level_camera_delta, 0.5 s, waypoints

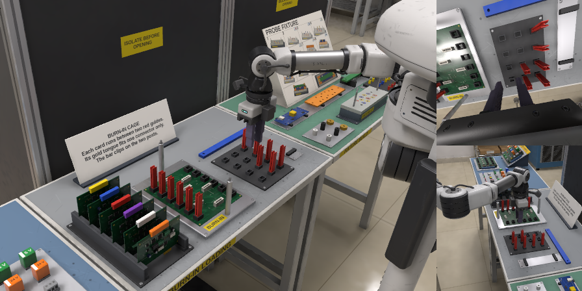R 127 616 1042, 0 100 -1, 65 1 76, 29. Base. Camera 737, 2 52 85, 100 -5 0

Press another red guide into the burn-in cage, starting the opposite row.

R526517538500500500500 B501500500
